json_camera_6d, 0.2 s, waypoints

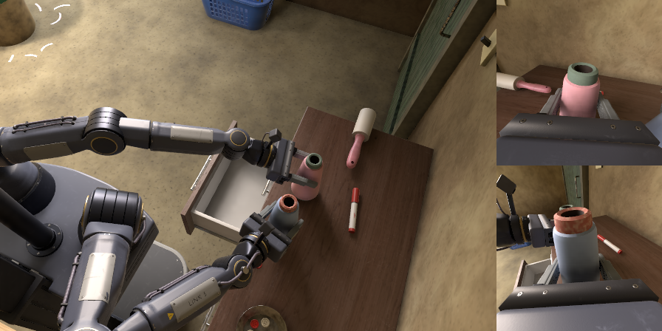R 94 123 932, 58 -44 69, 78 55 -30, 67. L 175 18 1000, 94 33 13, -22 84 -50, 61. Camera 1879, 3 -51 -86
{"right": {"position": [0.094, 0.123, 0.932], "rotation": [0.248, -0.708, -0.661, 0.777, 0.553, -0.301], "gripper": 0.067}, "left": {"position": [0.175, 0.018, 1.000], "rotation": [0.272, -0.439, -0.856, -0.223, 0.837, -0.500], "gripper": 0.061}}

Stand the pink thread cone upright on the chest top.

{"right": {"position": [0.094, 0.123, 0.932], "rotation": [0.248, -0.708, -0.661, 0.777, 0.553, -0.301], "gripper": 0.057}, "left": {"position": [0.174, 0.018, 1.000], "rotation": [0.266, -0.440, -0.858, -0.223, 0.838, -0.499], "gripper": 0.101}}
